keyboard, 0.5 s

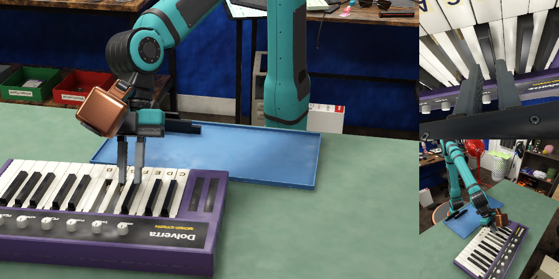R -147 587 930, -4 84 -53, 100 0 -8, 16. Camera 660, 0 48 88, 100 1 0

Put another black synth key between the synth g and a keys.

> d5 r7 w110 i2 q32 j1 z5
